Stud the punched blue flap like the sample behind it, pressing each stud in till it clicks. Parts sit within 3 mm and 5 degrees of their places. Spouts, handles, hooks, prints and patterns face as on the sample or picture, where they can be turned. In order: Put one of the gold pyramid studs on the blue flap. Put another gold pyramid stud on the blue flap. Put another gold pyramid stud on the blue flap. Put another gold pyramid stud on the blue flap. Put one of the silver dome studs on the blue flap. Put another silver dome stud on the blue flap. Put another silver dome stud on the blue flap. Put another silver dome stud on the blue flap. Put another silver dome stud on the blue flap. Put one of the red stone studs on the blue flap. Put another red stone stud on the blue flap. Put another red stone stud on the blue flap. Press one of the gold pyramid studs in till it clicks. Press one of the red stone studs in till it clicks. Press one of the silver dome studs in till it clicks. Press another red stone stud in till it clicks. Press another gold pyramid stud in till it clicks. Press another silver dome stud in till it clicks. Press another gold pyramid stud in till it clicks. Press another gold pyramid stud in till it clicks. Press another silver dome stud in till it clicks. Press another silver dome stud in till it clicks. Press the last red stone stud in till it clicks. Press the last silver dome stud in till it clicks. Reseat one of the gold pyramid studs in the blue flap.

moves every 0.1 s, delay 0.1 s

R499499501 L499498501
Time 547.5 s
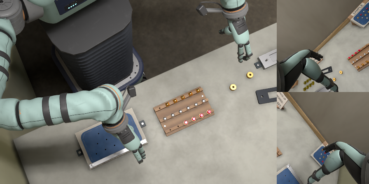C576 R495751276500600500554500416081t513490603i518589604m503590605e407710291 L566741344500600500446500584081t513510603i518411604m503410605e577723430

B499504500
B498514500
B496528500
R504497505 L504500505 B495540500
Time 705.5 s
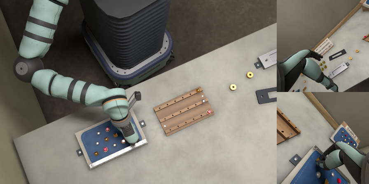C576 R494806287500600500541500409000t514531604i514547605m505537559e414764335 L606741379500600500445500584081t513510603i518411604m503410605e617723465

hold
R500498501t500504499i501496499
Rt500501500i500499500
Rt500499500i500501500
R500498501t500499500
R499497501t500498500i500502500
R499495501500501500500t500497500i500503500
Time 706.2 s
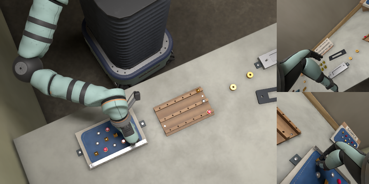C576 R494806287500600500542500409000t514529604i513548605m505537559e414764335 L606741379500600500445500584081t513510603i518411604m503410605e617723465

R500493501500507500500t500494500i499507500m500500501
R500491501500512500500m500500502
R500490501500514500500t499497500
R500491501500513500500m500500502
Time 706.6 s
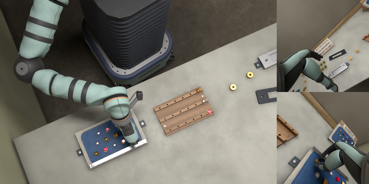C576 R494804287500600500533500405008t514525604i513553605m505537560e415764335 L606741379500600500445500584081t513510603i518411604m503410605e617723465

R500493501499508500500
R499496501499504501500
hold
hold
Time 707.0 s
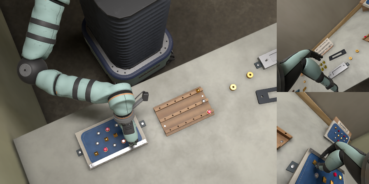C576 R494802287500600499520499402010t513523604i513555605m505537562e418764334 L606741379500600500445500584081t513510603i518411604m503410605e617723465

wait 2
Rt500499500i500502500
Rt500492502i500510502
Rt500480502i500522501
Rt500472500i500528499
Rt500474497i500523497
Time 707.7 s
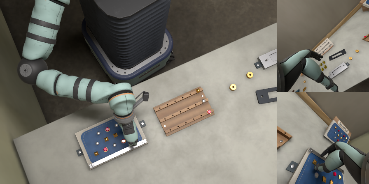C576 R494802287499600499519499402023t513515606i513566607m505537562e418764333 L606741379500600500445500584081t513510603i518411604m503410605e617723465

hold
Ri500505498
hold
hold
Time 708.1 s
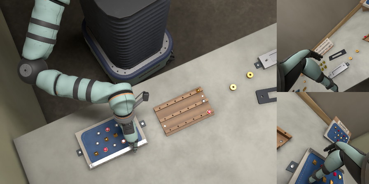C576 R494802287499600499519499402059t512491604i513588604m505537562e418764333 L606741379500600500445500584081t513510603i518411604m503410605e617723465

Rt500505501i500491499
R499500501t500509500i500485492
Rt500512495i500484487
R500500501t500513488i500489489
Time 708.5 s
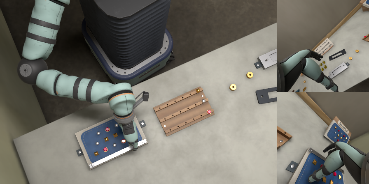C576 R494802287499600499519499402050t513494604i512578602m505537562e418764334 L606741379500600500445500584081t513510603i518411604m503410605e617723465

R500500501t500511487i501490494
R500500501t500511491i501490499
R499500501t501511496i501490500
R499500501t501510499i500495500
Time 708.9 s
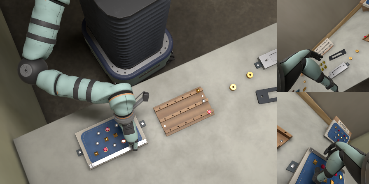C576 R494803287499600499519499402028t513510592i513563591m505537562e418764334 L606741379500600500445500584081t513510603i518411604m503410605e617723465

R500500501i500499500
R500500501t500502499i501496498m500500499
R499500501t499496500i500498500m500500501
R499500501t500501500m500500501
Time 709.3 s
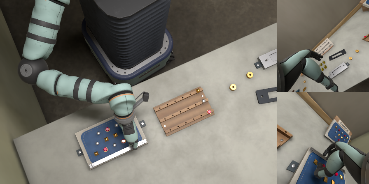C576 R494803287499600499519499402015t514519591i514558591m505537562e418764334 L606741379500600500445500584081t513510603i518411604m503410605e617723465

Rt501503500
R500500501
Rt501503499i501496499m500500499
R499500500t501508497i502490496m500500497
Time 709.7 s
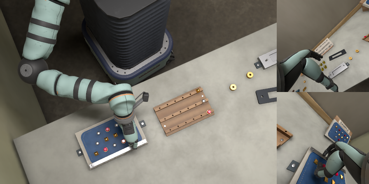C576 R494804287499600499519499402013t514521591i514557592m505537563e418765334 L606741379500600500445500584081t513510603i518411604m503410605e617723465

R499500500t500501500i500498500m500500499
R499500501i499504501m500500501
R499500501
R500500501
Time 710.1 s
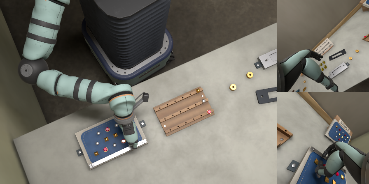C576 R494805287499600499519499402008t515524590i515553591m505536562e418765334 L606741379500600500445500584081t513510603i518411604m503410605e617723465

hold
hold
hold
R498502501500496500500t500501500i500499500
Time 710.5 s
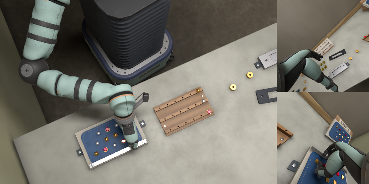C576 R494805287499600499519499402011t514523590i514557591m505537562e418765334 L606741379500600500445500584081t513510603i518411604m503410605e617723465

R498506501500493500500t500503499i500497499m500500499
R498508501t500501500i500499500m500500499
R499507501t500503499i500498499
R500505501t500499500i500500501m500500501
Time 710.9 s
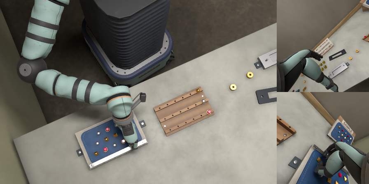C576 R493808287499600499525500403009t514524590i515555591m505536562e416766335 L606741379500600500445500584081t513510603i518411604m503410605e617723465

R500503500t500502500i500497500m500500499
Rt501504499i501495499m500500497
R499499501t500500501i500501500m500500501
Ri500502501m500500502
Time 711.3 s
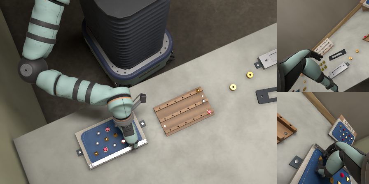C576 R493810287499600499525500403005t515527589i515552591m505536560e417767335 L606741379500600500445500584081t513510603i518411604m503410605e617723465

Rm500500502
hold
Rt500499500
R500499501
R500500501
hold
R499500501
hold
